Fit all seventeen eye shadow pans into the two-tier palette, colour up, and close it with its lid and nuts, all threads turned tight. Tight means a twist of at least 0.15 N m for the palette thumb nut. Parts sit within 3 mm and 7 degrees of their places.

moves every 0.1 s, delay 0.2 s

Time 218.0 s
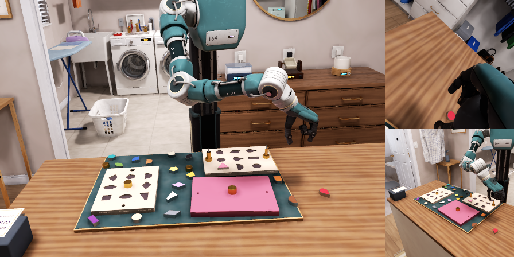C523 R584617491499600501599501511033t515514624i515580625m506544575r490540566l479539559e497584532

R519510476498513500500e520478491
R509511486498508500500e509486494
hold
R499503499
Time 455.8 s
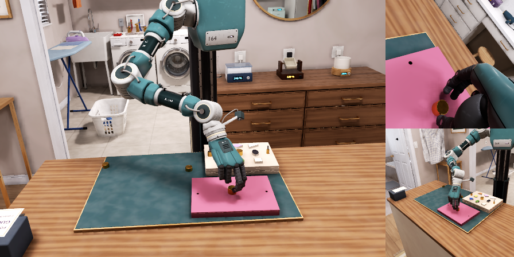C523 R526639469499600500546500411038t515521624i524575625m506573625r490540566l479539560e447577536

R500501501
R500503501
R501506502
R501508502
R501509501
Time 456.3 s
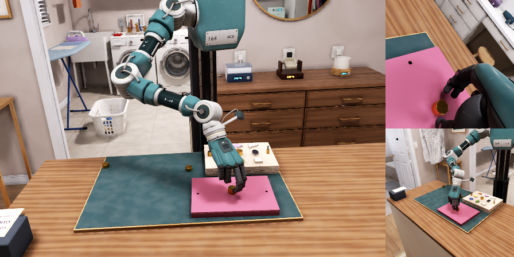C523 R526640469499600500546500411041t515519624i524575625m506575625r490540566l479539560e447577536

R501508501
R501506501
hold
R501501501
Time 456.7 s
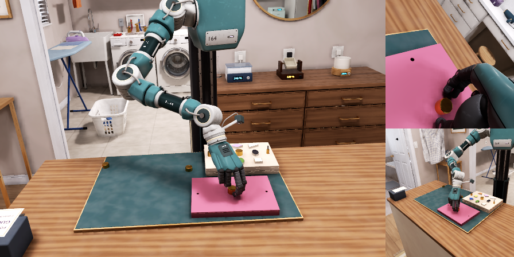C523 R526643469499600500546500411041t515519624i524575625m506575625r490540566l479539560e448578537

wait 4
R501500501
hold
hold
Rt500504500i500496500m500496500
R501500501t500505500i500495500m500495500
Rt500505500m500495500
Rt500504500i500495500m500495500
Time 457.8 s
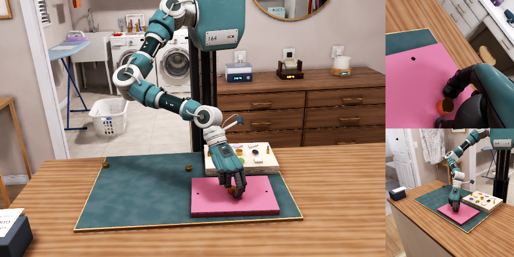C523 R526643469499600500546500411040t515520624i524574625m506574625r490540566l479539560e448579537

Rt500504500i500495500m500495500
Rt500504500i500495500m500495500
Rt500504500i500495500m500495500
Rt500504500i500495500m500495500
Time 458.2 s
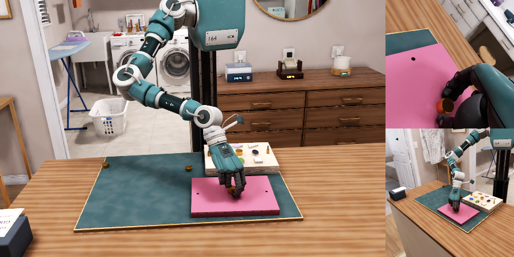C523 R526643469499600500546500411027t515525624i524567625m506567625r490540566l479539560e448579537

Rt500499500i500495500m500495500
Rt500504499i500498499m500498499
Rt501513496i499496498m500496497r500501498l500501498
Rt502522493i498493497m500493496r500500497l500500497
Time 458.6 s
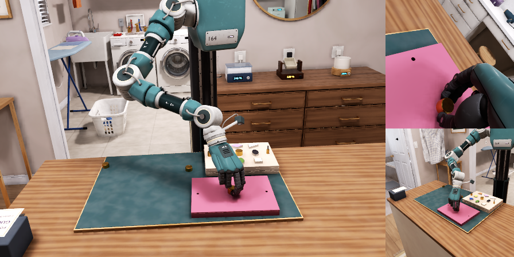C523 R526643469499600500546500411021t515527625i524563626m506562626r490540566l479539560e448579537

Rt502522493i498491497m500491496l501500497
Ri498490497r500500497l501500497
Rr500500497
R501499501r500500497l500500498
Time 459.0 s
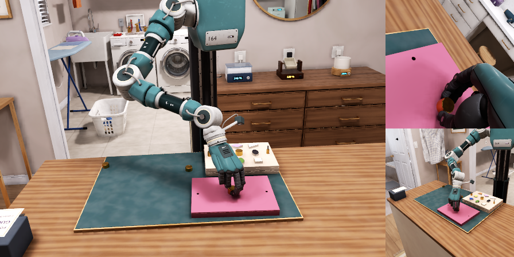C523 R526643469499600500547500411018t515530624i524562625m506562625r490540563l479539557e448579537

R501498501r500500497l500500498
R501496501
R500494501r500501497l500501498
R500493501
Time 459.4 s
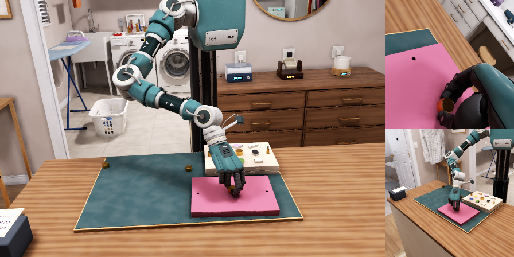C523 R526643469499600500546500411018t515530624i523562625m506562625r490540560l479539554e448579537

R501494501
R501496501r499501498l500501499
hold
hold
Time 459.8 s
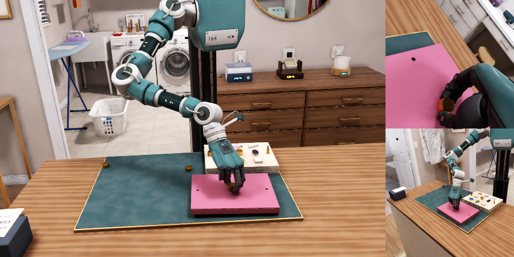C523 R526641469499600500546500411018t515530624i523562625m506562625r491541558l479540552e447578537

Rr500502499l500501499
R501497501
R501485503
R503471508
R506464522500499500500
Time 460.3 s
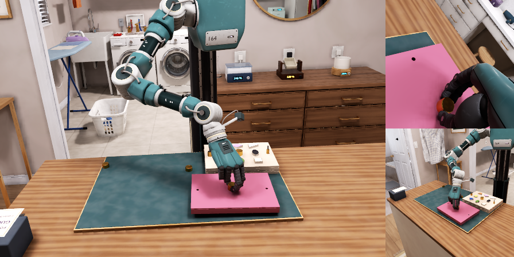C523 R526640469499600500546500411018t515530624i523562625m506562625r490543556l478542551e447577537

R510464537
R512473548500499500500e486494506
R514484554500499499500e489498507
R515494557
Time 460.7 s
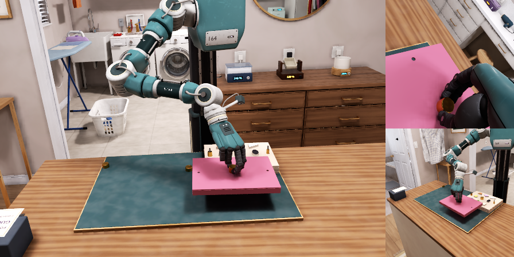C523 R528627478499600500547500412018t515530624i523562625m506562625r490543556l478542551e443574537

R515499558500499500500
R515501558500499500500
R515502557
R514506551500499500500
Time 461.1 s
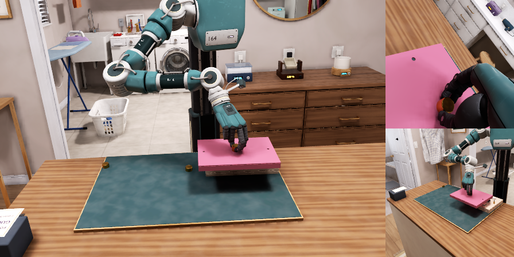C523 R533623501500600499548499412018t515530624i523563625m506562625r490543556l478542551e440576541

R512512543e507513508
R508518526
R504520510
R501515501
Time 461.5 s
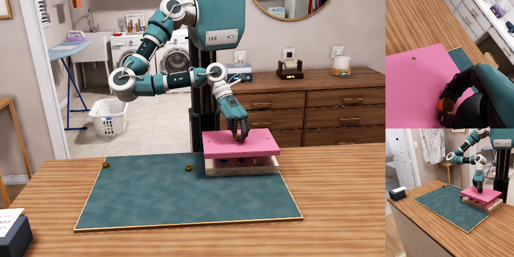C523 R538625522500600499549499413018t515530624i523563625m506562625r490543556l478542551e442583546

R500506500
hold
hold
R501502501
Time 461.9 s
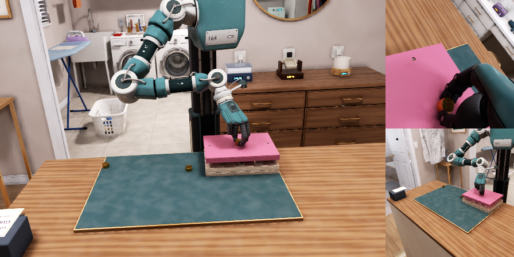C523 R538631524500600499549499413018t515530624i523563625m506562625r490543556l478542551e442585548

R501505501500499499500
R500506501
R500505500500500500500
hold
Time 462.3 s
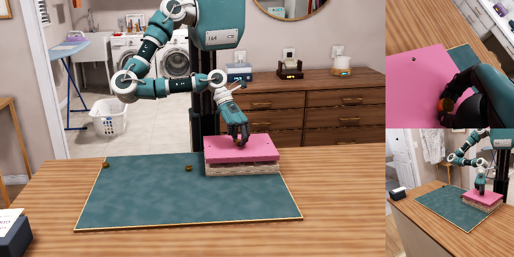C523 R538631525501600499550499413018t515530624i523563625m506562625r490543556l478542551e442586548

hold
R501501501
hold
hold
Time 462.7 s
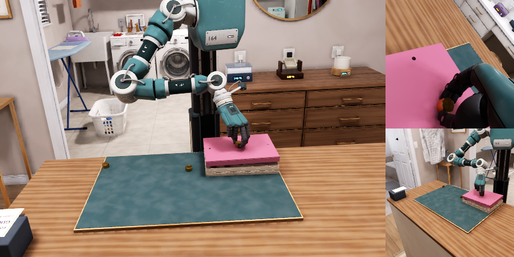C523 R538633524501600499550499413018t515530624i523563625m506562625r490543556l478542551e442586549

hold
R501496501
R501492501
R500493500
R500497501
hold
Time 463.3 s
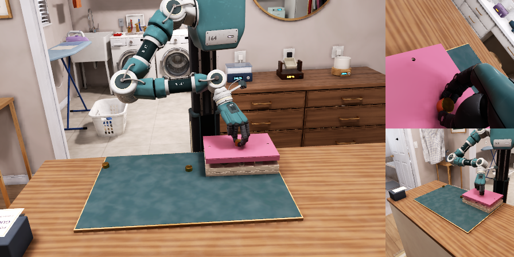C523 R538631524501600499550499413018t515530624i523563625m506562625r490543556l478542551e442586549

hold
R502504501
R502506501
R501507501
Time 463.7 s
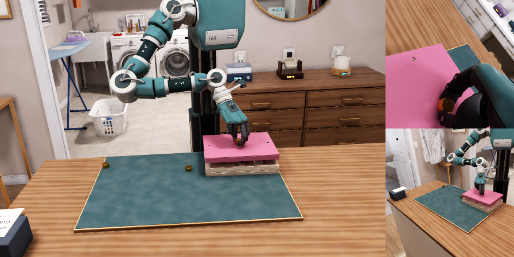C523 R538630524501600499550499413018t515530624i523563625m506562625r490543556l478542551e442585548

R500505500500500499500
R500503500
R501501500t501519494i499490497
hold
